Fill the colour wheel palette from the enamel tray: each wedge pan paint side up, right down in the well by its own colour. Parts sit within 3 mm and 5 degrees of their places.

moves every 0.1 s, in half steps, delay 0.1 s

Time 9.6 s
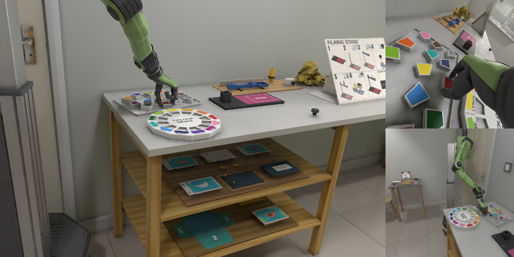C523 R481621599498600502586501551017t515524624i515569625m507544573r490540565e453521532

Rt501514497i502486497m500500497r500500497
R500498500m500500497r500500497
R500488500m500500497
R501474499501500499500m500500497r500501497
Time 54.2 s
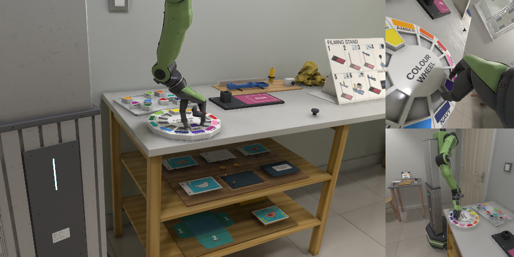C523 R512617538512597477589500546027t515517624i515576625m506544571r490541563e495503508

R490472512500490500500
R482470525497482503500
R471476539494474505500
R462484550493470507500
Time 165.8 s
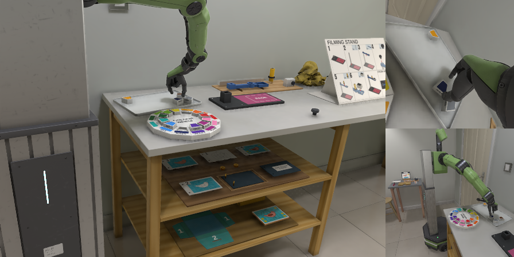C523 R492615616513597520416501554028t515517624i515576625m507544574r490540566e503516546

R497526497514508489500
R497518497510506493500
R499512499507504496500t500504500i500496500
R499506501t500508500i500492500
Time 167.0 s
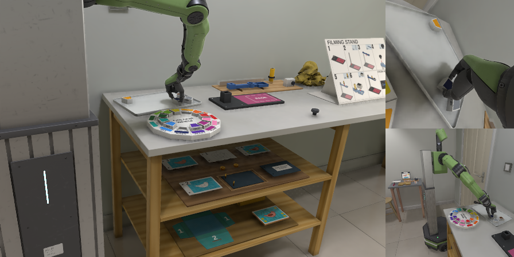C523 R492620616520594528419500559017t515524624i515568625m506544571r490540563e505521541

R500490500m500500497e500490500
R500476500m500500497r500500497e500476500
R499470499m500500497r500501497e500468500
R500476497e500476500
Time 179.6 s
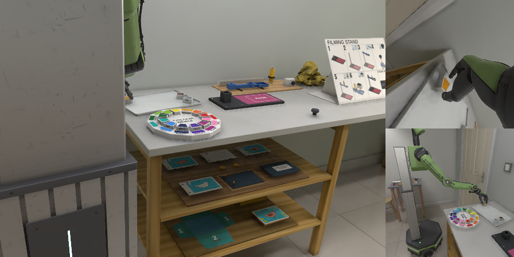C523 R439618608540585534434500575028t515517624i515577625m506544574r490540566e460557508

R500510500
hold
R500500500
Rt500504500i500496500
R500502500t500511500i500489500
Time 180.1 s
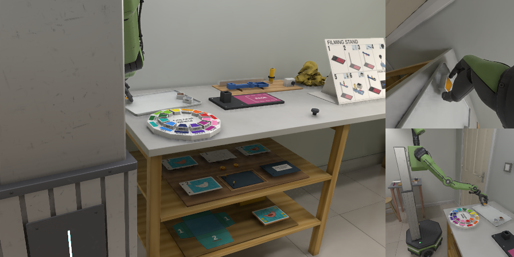C523 R439620608539585534434500575028t515517624i515577625m506544574r490540566e459557508

Rt500504500i500496500
R499500499i500498500
Rt500502499i500496499
Rt501508499i501490498m500500498r500500498
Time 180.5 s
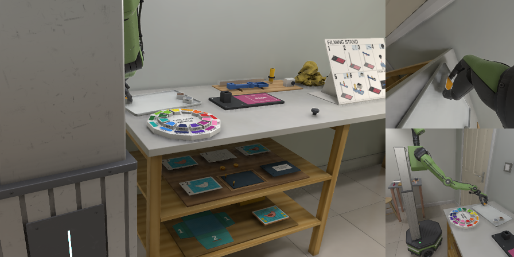C523 R439620608539585534434500575020t515522624i515571626m506544574r490540566e459557508

R500500500t501513498i501486497m500500497r500500497
Rt501514497i501486497m500500497
Rt501514497i502486497m500500497r500500497
Rm500500497r500500497
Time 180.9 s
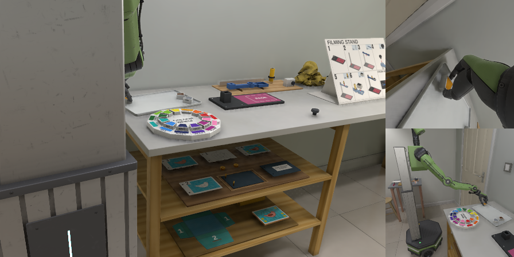C523 R439620608539585534434500575017t515524624i515568625m506544571r490540563e459557508

Rt501514497m500500497
Rm500500497r500500497
hold
Ri501486496m500500497r500501497
hold
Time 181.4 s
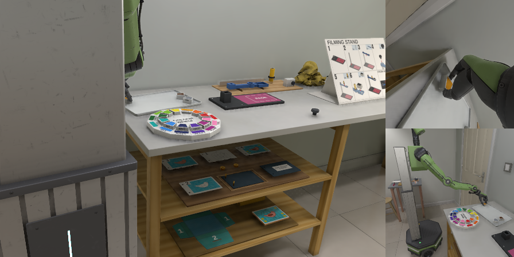C523 R439620608539585534434500575017t515524624i516568625m506544566r490541559e459557508

Rm500500497r500501498
R500490500
R500480500
R503466500501502499500m500501499r500501499
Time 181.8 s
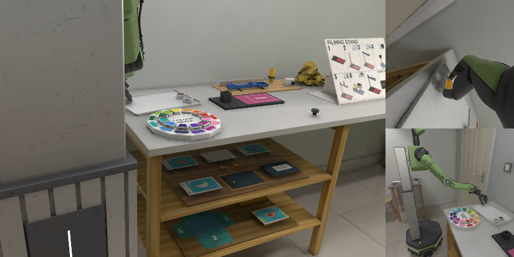C523 R439618608539585534434500576017t515524624i515568625m506544564r490542557e460557508

R511456497501504499500
R541454491500514500500
R573462481497524503500
R591476472497528503500
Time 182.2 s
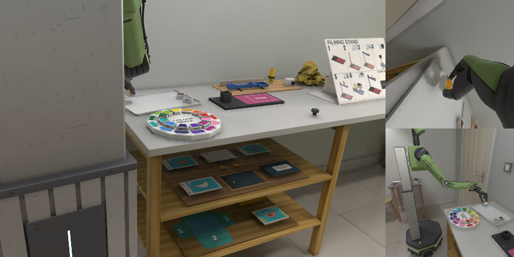C523 R447610606542586530442500581017t515524624i515568625m506545563r490543556e468560505

R596490465497528503500
R596498459497530503500
R593498456499530501500
R593498453499530501500
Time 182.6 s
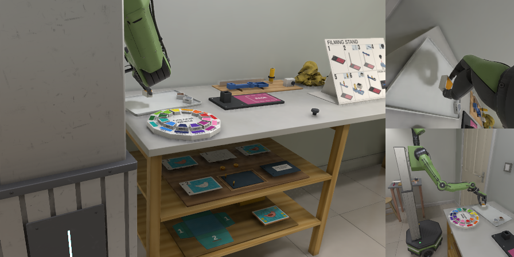C523 R467608597546587519461500592017t515524624i515568625m506545563r490543556e483562499

R592500452500530500500
R591500450500530500500
R589500449499532499500
R588500447500532497500
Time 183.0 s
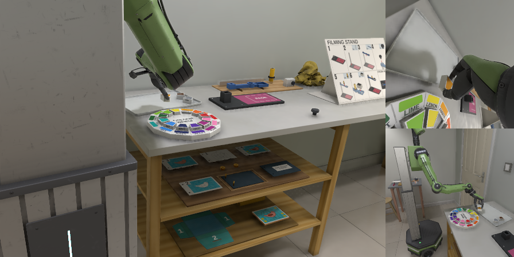C523 R487609586549587508482501598017t515524624i515568625m506545563r490543556e499560492

R582500447500530497500
R568504455500526497500
R549508467500520497500
R527508480
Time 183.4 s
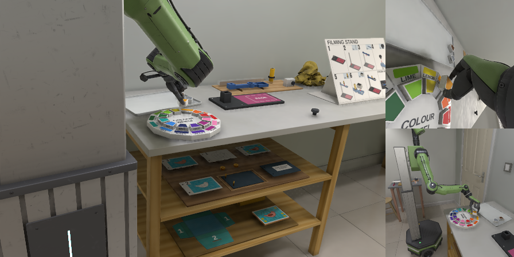C523 R501610577551586499501500600017t515524624i515568625m506545563r490543556e510556487

R513504490500506500500
hold
hold
hold
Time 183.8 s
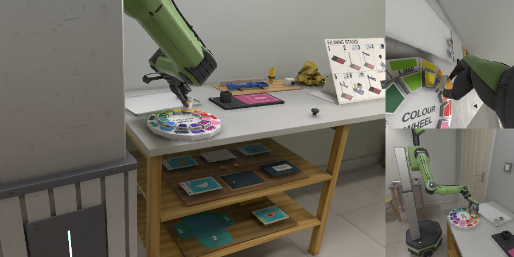C523 R503610575551586498504500600017t515524624i515568625m506545563r490543556e511555487

R501512499
R503524497500498503500
R501528499500498503500
R500522500500500503500
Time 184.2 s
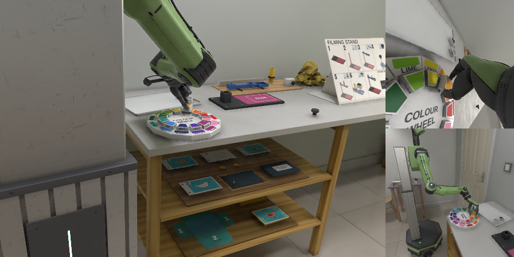C523 R503614575549587498503501600017t515524624i515568625m506545563r490543556e510556486

R500518500500500503500
R500514500500500503500t500511498i502490498
R500510500t500504499i501497499
Rt500499500i500501500
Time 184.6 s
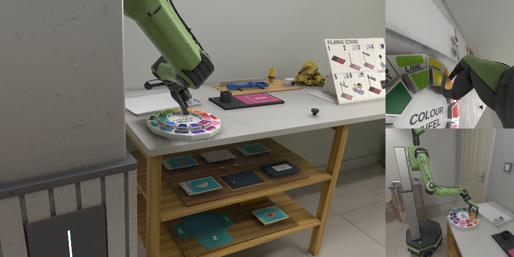C523 R503618575548588498503501600018t515523624i515569625m506545563r490543556e509557486

R499502499t500498500i499502500
Rt500497500i499503500
Rt500496500i500504500
Rt500495500i500506500m500499505r500498504
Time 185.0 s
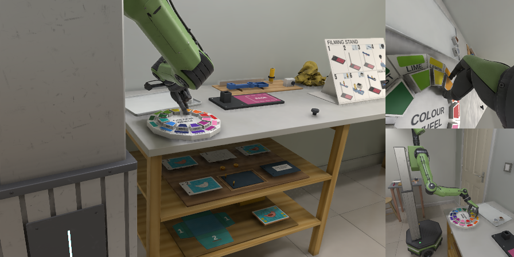C523 R503618575547588498503501600024t514520624i515573625m506545563r490543556e509557486

Rm500499506r500499505
Rm500500506r500499505
R500498500t500497500i500503500m500500506r500499506
R500488500t500489500i500511500m500500505r500499505
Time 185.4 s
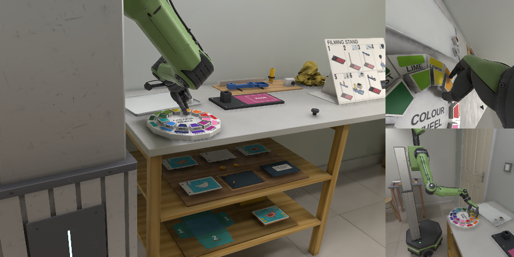C523 R503618575547588498503501600029t514516624i515577625m506544570r490541562e509557486

R499476499502500496500t501483500i501517500
R497462491499498493500m500500502r500500502
R499454482497496489500i500508500
R500444465495492483500t500497500
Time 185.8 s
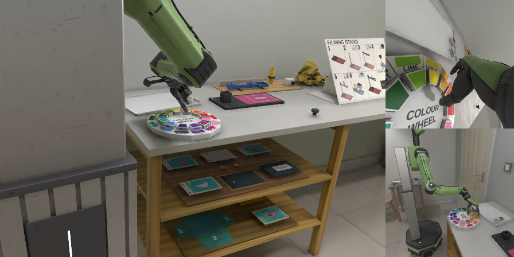C523 R503610573552585498502501600053t515500624i515594626m506544574r490540566e512555485

R497438448492488477500
R498436439489488474500
R498438439489488474500
R496448449491490479500
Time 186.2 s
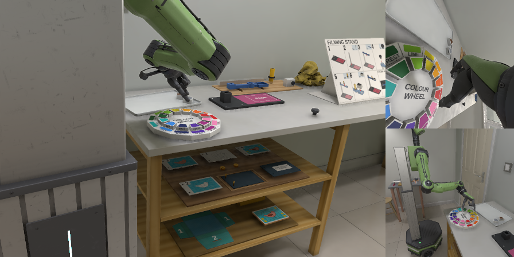C523 R504595560567574499492508599055t515499624i515595626m506544574r490540566e522548482

R497462462493492484500
R498478477496496490500
R500490489
hold
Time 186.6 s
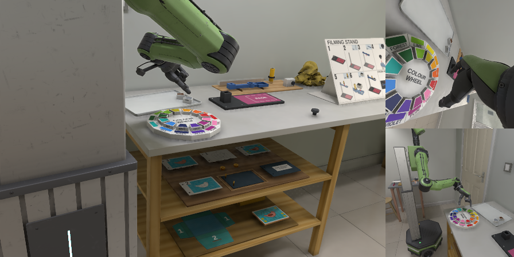C523 R504591556572570499490511599055t515499624i515595626m506544574r490540566e525545482

R500498500
hold
hold
hold
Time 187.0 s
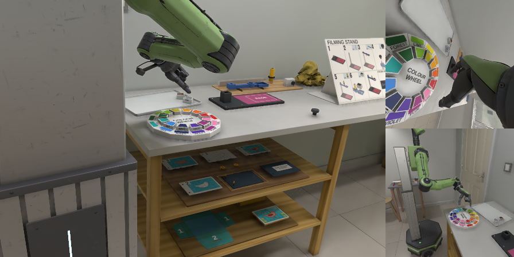C523 R504591556572570499491511599055t515499624i515595626m506544574r490540566e525545482

hold
hold
R499500499
hold
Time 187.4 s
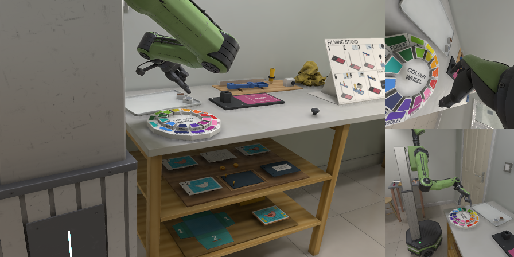C523 R504591556572570499491511599055t515499624i515595626m506544574r490540566e525545482

hold
R500500500
done
